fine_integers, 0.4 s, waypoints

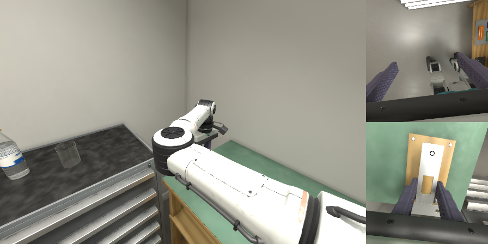R 507 -477 104, 0 1 -100, 2 100 1, 39. L 409 163 319, 0 0 -100, 0 -100 0, 128. Base. Head -40 25. Camera 141 -59 561, 70 -58 -42, -64 -77 0
50725,-47688,10388,250,31383,88,3934,40936,16322,31868,31414,23,-2,12800,0,0,0,-6958,4373

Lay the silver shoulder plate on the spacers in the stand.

50736,-47687,9647,243,31373,79,0,40922,16329,31924,31412,24,0,12800,-7,-1,-3,-6952,4373
